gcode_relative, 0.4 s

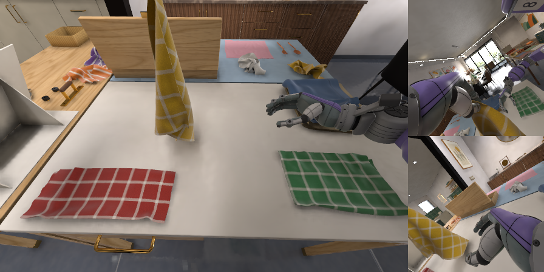R 498 -196 961, -13 94 -31, 99 13 0, 50, tips 15 14 125, 21 79 125, 4 80 126, -13 80 122. L 509 77 1216, 10 -52 -85, -17 83 -53, 0, tips 14 -44 123, 21 -55 126, 4 -55 124, -13 -50 122. Base. Head 0 50. Camera 180 0 1249, 64 0 -77, 0 -100 0

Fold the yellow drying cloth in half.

T1 G91 G1 X0.0 Y0.0 Z0.0 A0.0 B0.0 C0.0 S50.6
